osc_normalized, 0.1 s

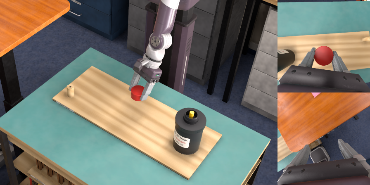R 238 -463 1184, 38 -6 -92, -37 -92 -9, 94. L 492 248 994, 39 -10 -91, -26 -97 0, 55. Base. Camera 1538 908 2212, -60 -38 -70, -57 82 5

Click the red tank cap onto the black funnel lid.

[0.000, 0.000, 0.000, 0.000, 0.000, 0.000, -1.00, -0.014, 0.134, 0.056, 0.003, 0.004, 0.078, 0.05, 0.000, 0.000, 0.000]
